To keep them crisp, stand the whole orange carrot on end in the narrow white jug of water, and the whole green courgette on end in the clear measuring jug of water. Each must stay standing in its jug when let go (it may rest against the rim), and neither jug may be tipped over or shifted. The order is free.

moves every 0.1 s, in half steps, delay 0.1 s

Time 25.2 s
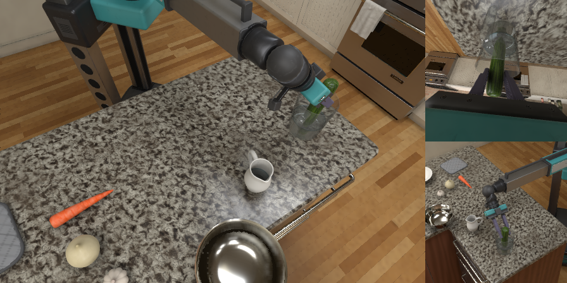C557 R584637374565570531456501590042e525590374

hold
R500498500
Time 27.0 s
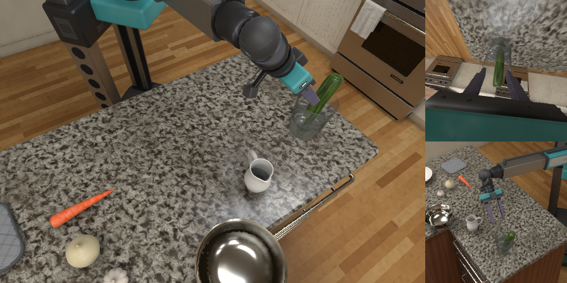C557 R562624364560577522457509590058e508575371

R391504452481502515500
R391508452483500516500
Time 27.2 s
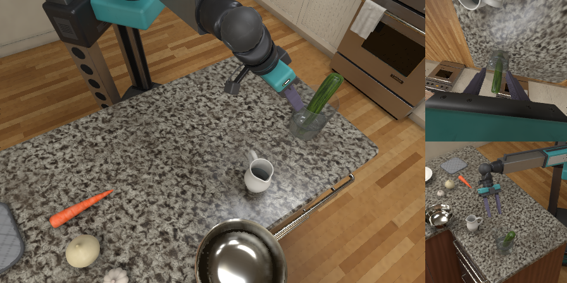C557 R548624358555583512457516589058e496571371

R393510452485500516500
R393512454486500517500
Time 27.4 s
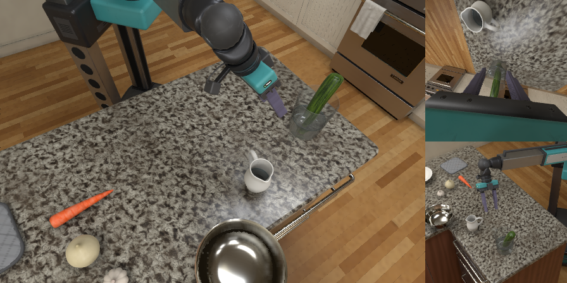C557 R536625353550586507456518588058e489570370

R391514454487500515500
R390514455489500515500
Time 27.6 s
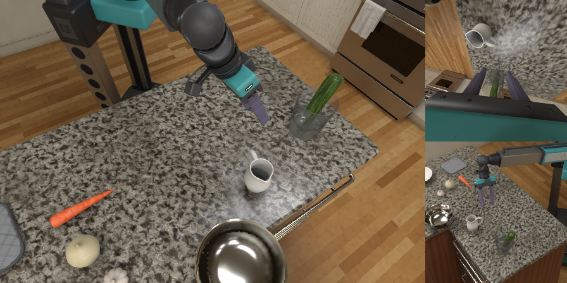C557 R525626348546589503455520587058e482569368

R392516456491500516500
R392516456491500516500
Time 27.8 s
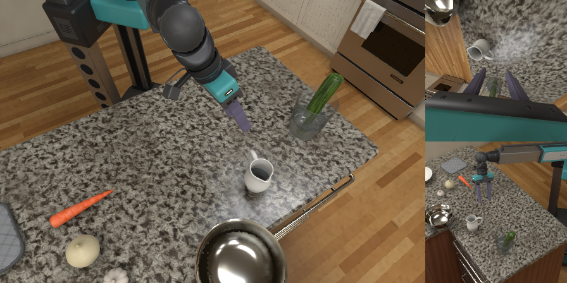C557 R513628343541591500454521586058e475569366

R393518454491498516500
R392518456493498517500
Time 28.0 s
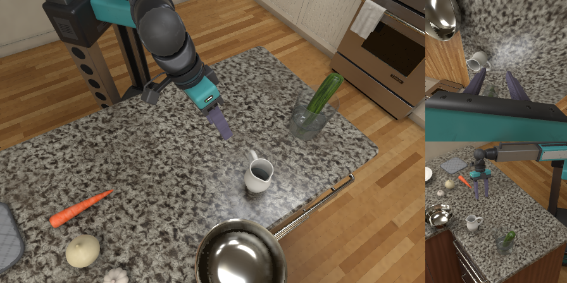C557 R504629339537593497453521585058e471569365

R392518456493500517500
R392518456495500517500
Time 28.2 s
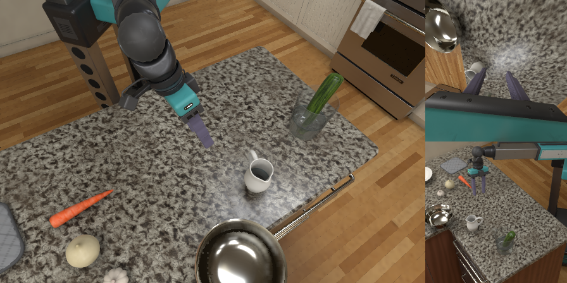C557 R490632334530595495450521584058e461570361

R392518456495498517500
R392520456495498517500
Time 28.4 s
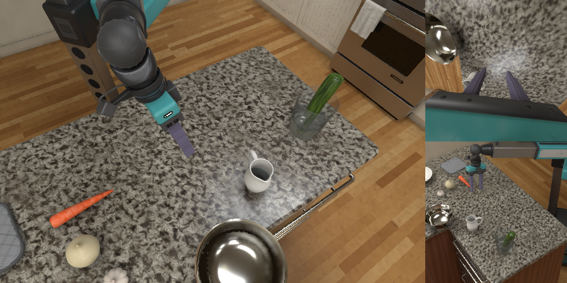C557 R478634329525597493449519584058e455571357

R392520458497498518500
R394520459498498518500
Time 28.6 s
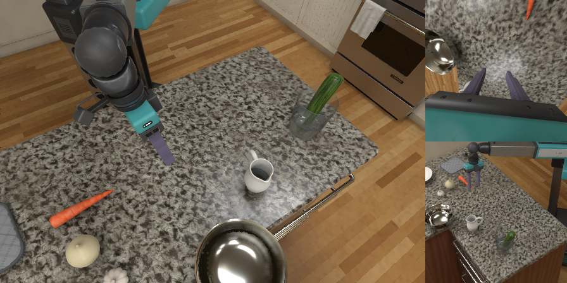C557 R469635325520598491447518583058e451572356

R392522458498498518500
R392522458498498518500
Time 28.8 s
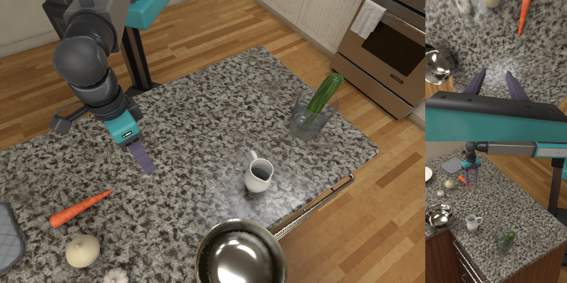C557 R455638320513599491445514582058e442574349

R392522458500498519500
R392522458500498519500
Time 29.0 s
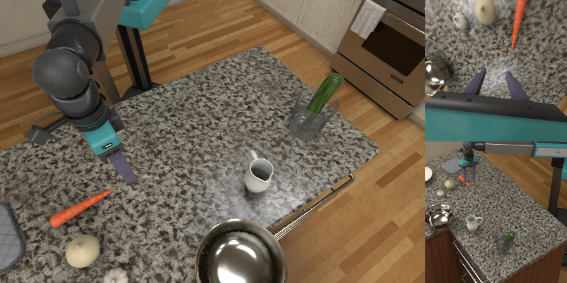C557 R444640315506599491444511582058e436575345

R394524459502498520500
R395524461503498518500
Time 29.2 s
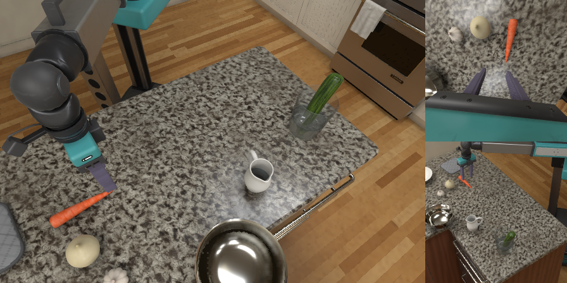C557 R432643311500600492442507581058e430577340

R406522465502500513500
R420518469501500509500
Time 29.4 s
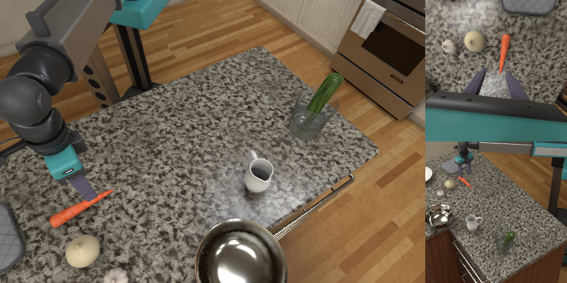C557 R424645308495600493442503581058e427579337

R441514475
R459510483
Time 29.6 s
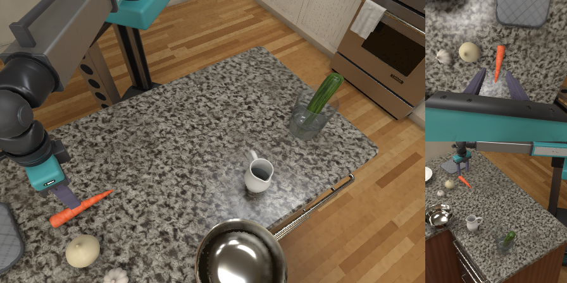C557 R413647303492599494441500581058e418581332

R478506491499500502500
R490504497
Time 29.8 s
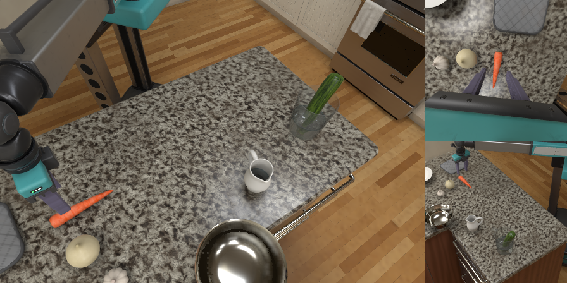C557 R409648302492599494441500581058e416582331

R498502499
hold
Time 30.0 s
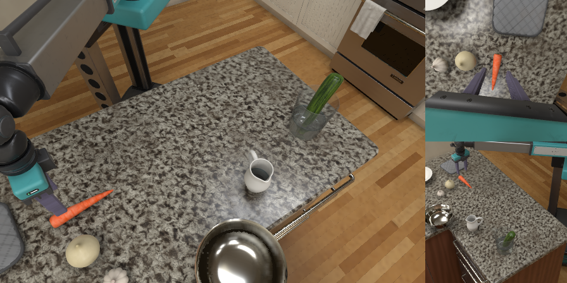C557 R409649302491599494441500581058e416582331

hold
R497522497500500500504
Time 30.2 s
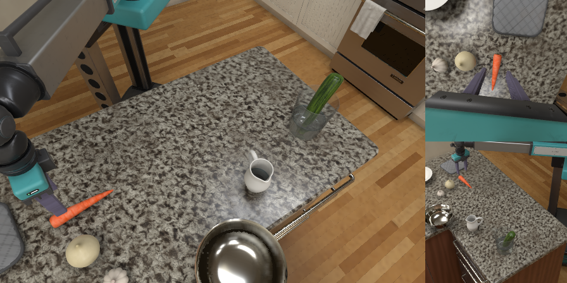C557 R409649302491599493441500581058e416582331

R493548496
R490574493
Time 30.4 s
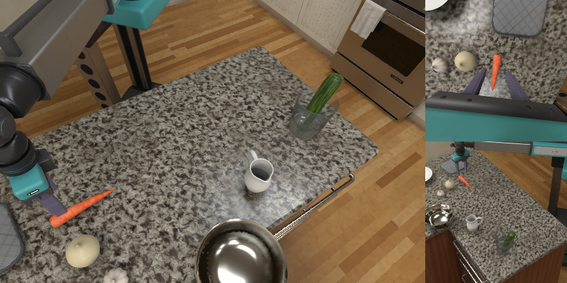C557 R408652301491599494441500581058e415586331

R488584490
R490576493
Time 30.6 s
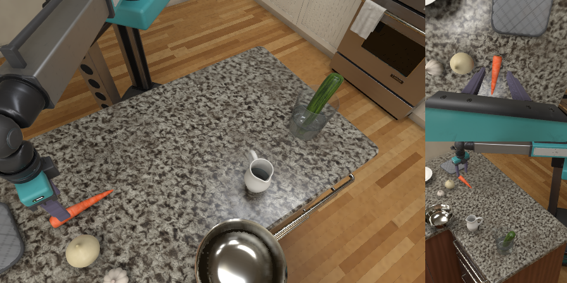C557 R407658301491599494441500581062e415590330

R493558496
R497538497
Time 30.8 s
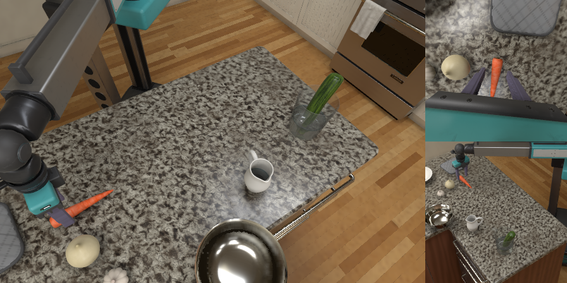C557 R406668300491599494441500581062e413600329

R498524499
R500510500
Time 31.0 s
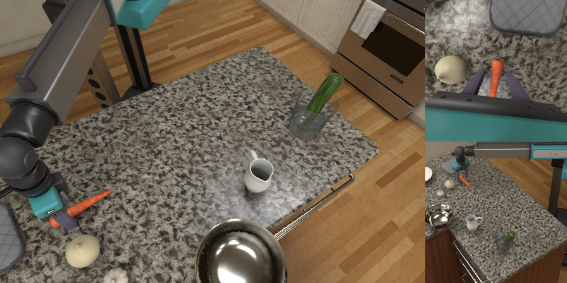C557 R406671300491599494441500581062e413602329

hold
hold
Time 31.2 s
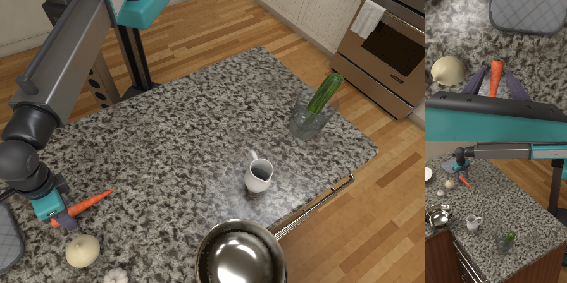C557 R405672300491599494441500581062e413603329

hold
R501500498500500500462
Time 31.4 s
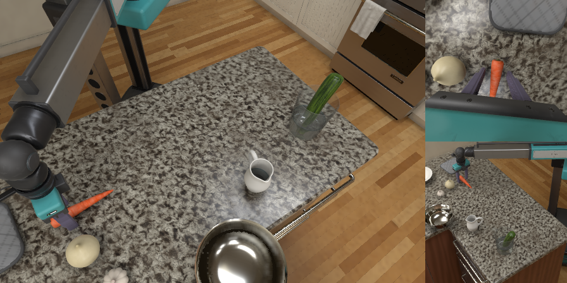C557 R406672300491599493441500581062e413603329

hold
R500500500
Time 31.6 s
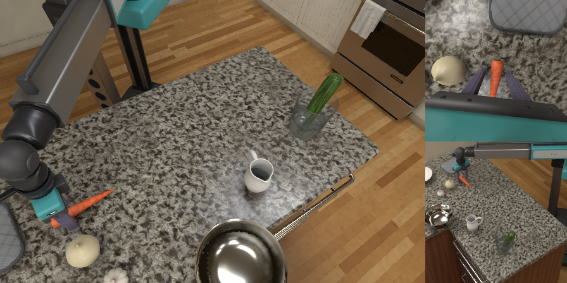C557 R406672299491599493441500581062e413603329

hold
hold
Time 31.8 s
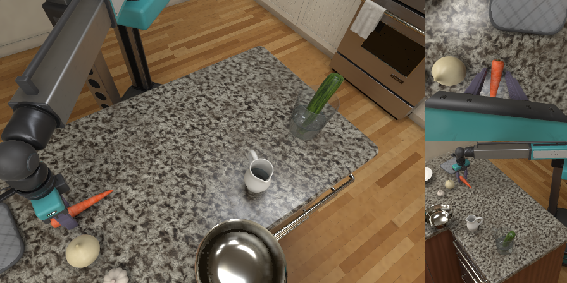C557 R406672299491599494441500581033e413603329

R500500500500500500492
R502490501
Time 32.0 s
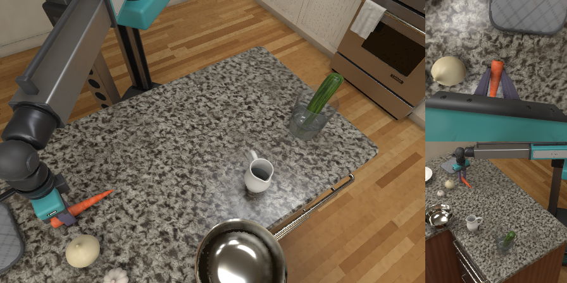C557 R406672299491599494441500581029e413603329

R504472501
R510448501497498501500
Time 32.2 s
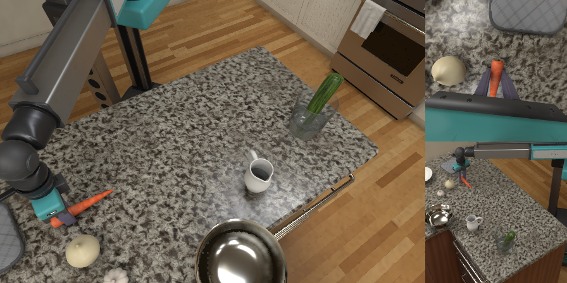C557 R406672300491599494441500581029e413602329

R520430502495494503500
R534422504488488505500
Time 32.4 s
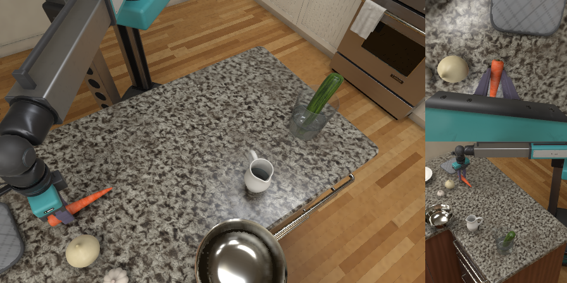C557 R407665300490599492441501580029e416595331

R547420504481482509500
R555426505474480511500
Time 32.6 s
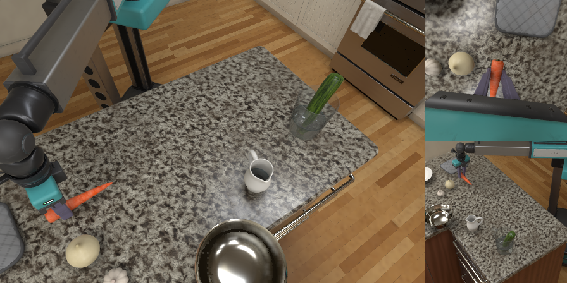C557 R410658300490599489438503578029e418591333

R564432503471478512500
R572438505471478512500
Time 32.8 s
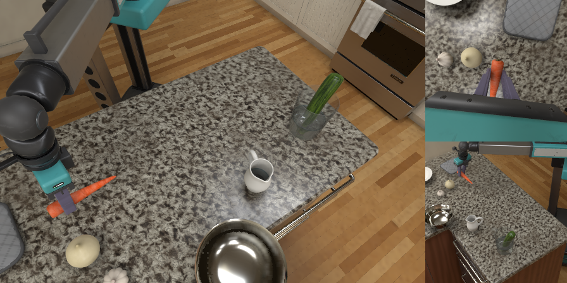C557 R416650300487597479432507573029e425585340

R580440506471476512500
R586444508471478512500
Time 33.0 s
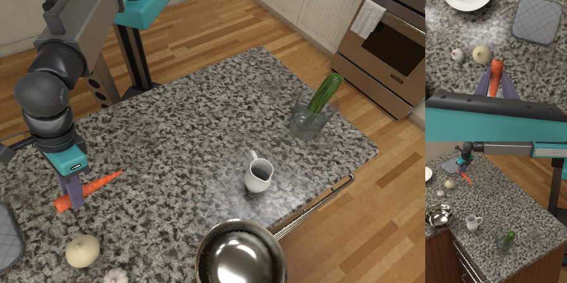C557 R425642301485592464424512564029e436580353

R593446510469478511500
R597450511469478511500
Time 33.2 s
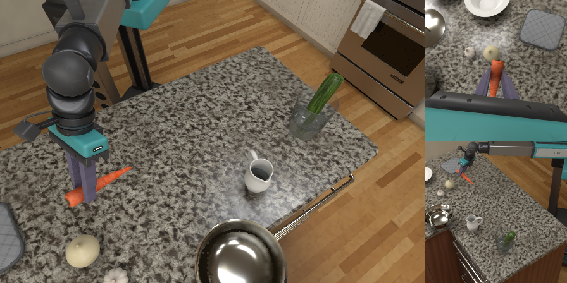C557 R434636302484587453419515556029e445579361

R601452512472478510500
R605456512472480510500
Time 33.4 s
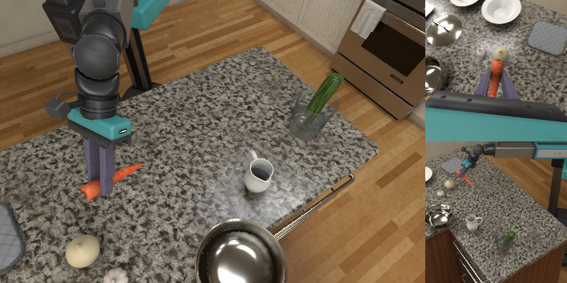C557 R445631303485581443414517547029e454578370

R607460512470480509500
R607462514470480509500
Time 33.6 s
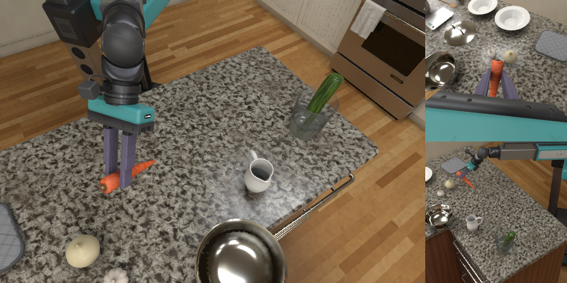C557 R453627304486576436411518541029e458579373

R607464514472480510500
R608466515470480509500
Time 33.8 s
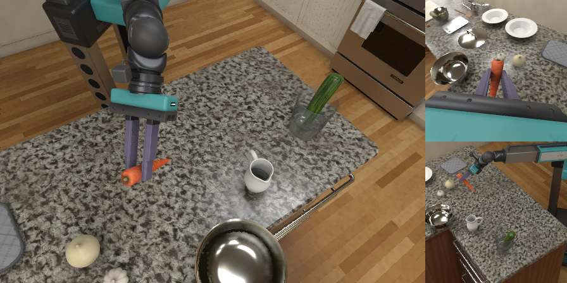C557 R468622306489565425407519530029e470581384

R610470515470480509500
R612474516468480509500
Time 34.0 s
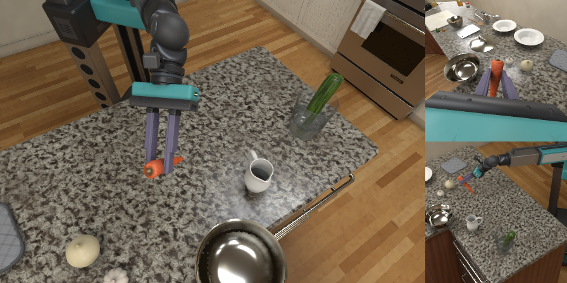C557 R479619308492556418404518522029e478584390

R612474516468482509500
R608476517468482509500
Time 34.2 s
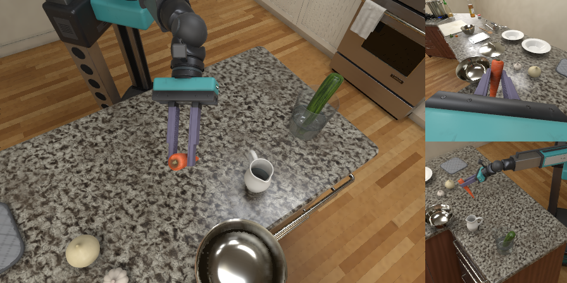C557 R488617309495549413403517515029e482586393

R603480517467482506500
R600482516467482506500
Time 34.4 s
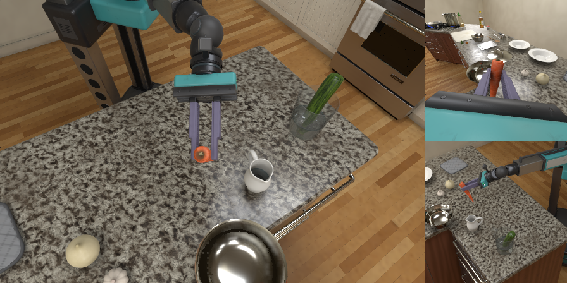C557 R500614311499538408401515507029e489590398

R594486515466482508500
R588490515467484506500
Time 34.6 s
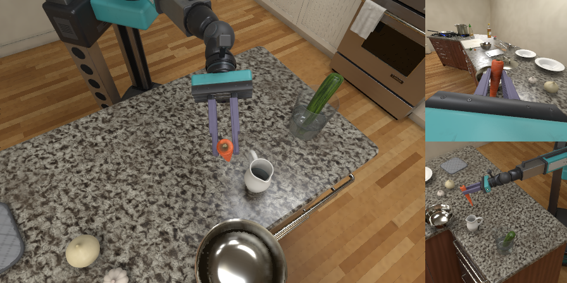C557 R513612313506524403401512497029e497598403

R577494514471486506500
R567498513478490504500
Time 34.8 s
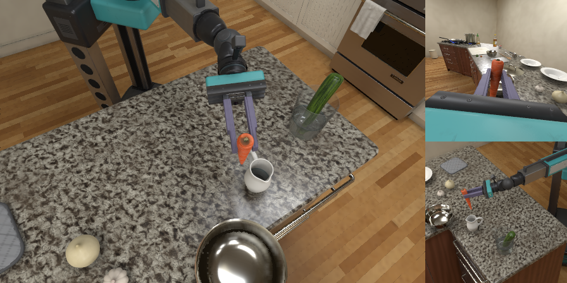C557 R520611314510515402401510491029e500602405

R551502510487494502500
R534506506494496500500
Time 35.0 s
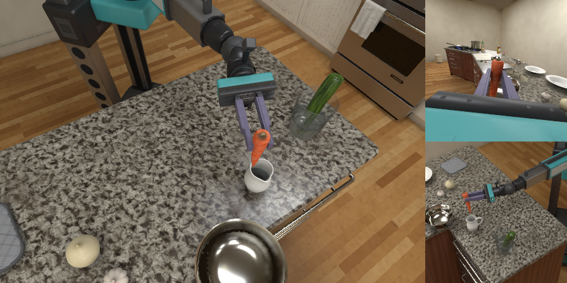C557 R529611316514505401401507486029e506608406

R516504503
R506502502
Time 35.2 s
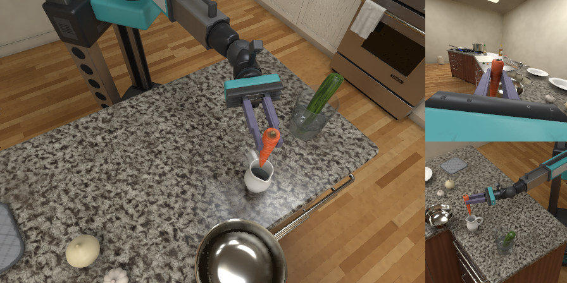C557 R532612317515504401401507485029e507609406

R502500501
hold
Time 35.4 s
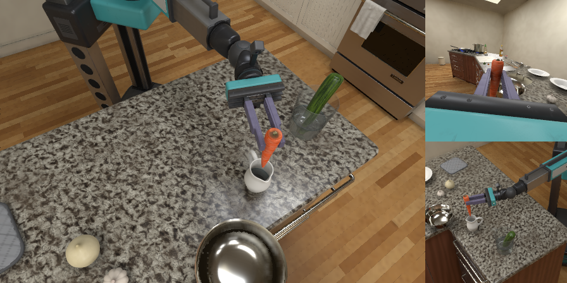C557 R532612317515504401401507485029e507609406

hold
hold
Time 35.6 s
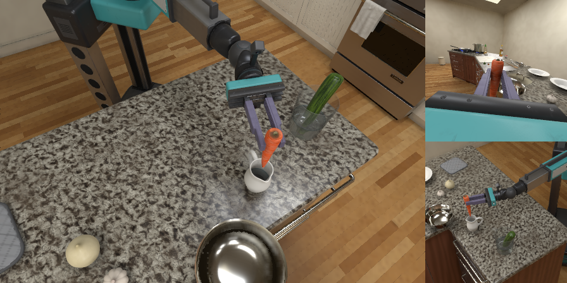C557 R532612317515504401401507485029e507609406

R500516500
R500536500502500501500
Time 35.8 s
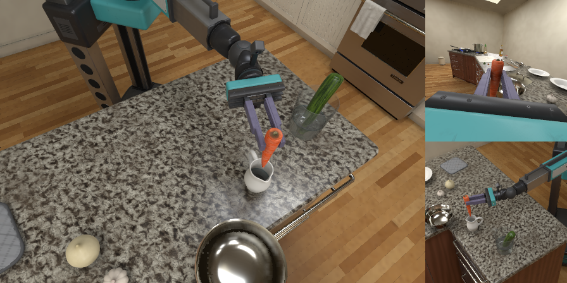C557 R532612317515504401401507485029e507609406

R500556500
R500568500503500499500
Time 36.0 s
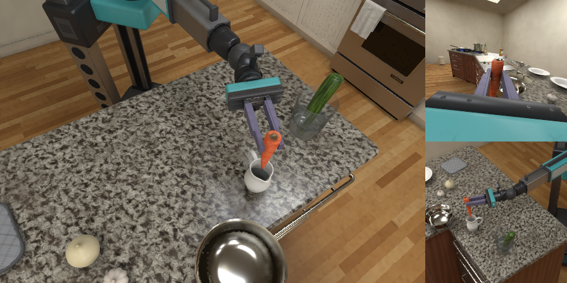C557 R532617317515504401401507485029e507614406

R500572500
R500570500
